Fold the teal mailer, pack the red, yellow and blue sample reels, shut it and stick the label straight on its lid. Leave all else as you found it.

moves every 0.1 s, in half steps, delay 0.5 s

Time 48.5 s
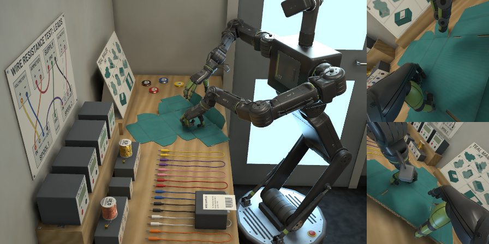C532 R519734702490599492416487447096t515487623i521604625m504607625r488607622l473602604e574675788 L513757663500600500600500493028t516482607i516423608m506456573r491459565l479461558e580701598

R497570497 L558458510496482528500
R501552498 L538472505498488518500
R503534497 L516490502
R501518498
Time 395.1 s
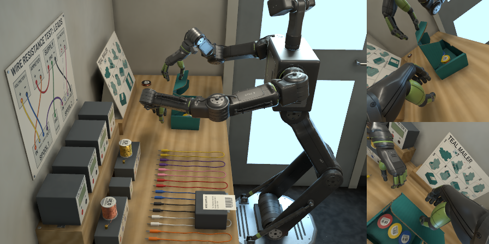C532 R490703686503600501400503491043t515518624i521576625m504576625r487577622l473579609e544696743 L477732646512598516491517402034t515478624i521429625m504428625r487428622l472426609e535687588

R555538501498500535500t499503500 L512544574
R547534500496500535500 L509536558
R528522499496500522500t498504500 L507532547499498502500
R509510499499500508500t497504500 L509532546
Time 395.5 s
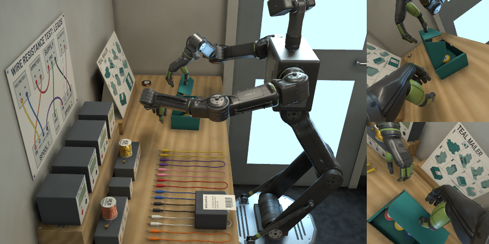C532 R495710685506600501401506491046t516515624i521576625m504576626r487577622l473579609e547698747 L477733647512598516491517402034t515478624i521429625m504428625r487428622l472426609e535687588

Rt497504500 L512524549
L517516555
Rt499503500 L517506542e500498523
L514500526
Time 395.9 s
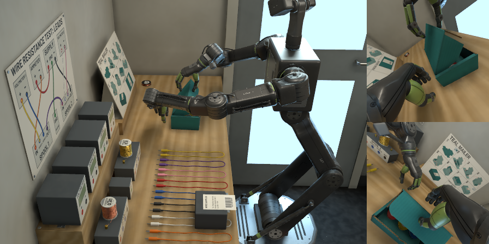C532 R505717685483599499402483491047t517515625i521576625m504576626r487577622l473579609e555707754 L479741661512598513491514401034t515478624i521429625m504428625r487428622l472426609e534691599

L509496512
hold
hold
Rt500502499 Li501498501
